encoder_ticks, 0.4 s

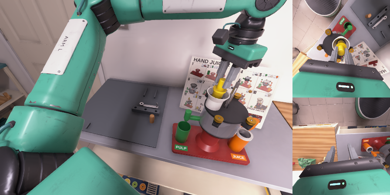R joints 120 60 -93 95 -72 111 -172, 545 -391 361, 0 0 -100, -50 87 0, 43. L joints 122 25 -98 95 119 -93 34, 540 60 339, 0 0 -100, 57 82 0, 22. Torso joints 545. Base. Head 36 40. Camera 123 49 565, 62 45 -64, 59 -81 0
3412,2730,990,3130,1225,3313,95,43,3433,2329,934,3128,3401,985,2437,22,545,0,0,2048,2459,2503

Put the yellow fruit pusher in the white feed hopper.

3411,2731,990,3131,1224,3312,95,43,3417,2336,914,3157,3383,1020,2446,13,545,0,0,2048,2458,2503
